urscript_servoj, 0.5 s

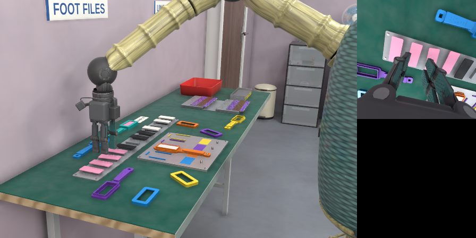R joints 122 -1 37 81 -40 -53 42, 812 96 73, 0 0 -100, 11 -99 0, 38. Torso joints 534. Camera 107 985 503, 43 -85 -29, -89 -46 3
servoj([2.1206, -0.0197, 0.6490, 1.4180, -0.6900, -0.9299, 0.7392])
rq_move(170)
set_torso([0.534])

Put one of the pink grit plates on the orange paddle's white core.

servoj([2.0917, -0.0420, 0.6411, 1.3900, -0.6912, -0.9126, 0.7419])
set_torso([0.535])
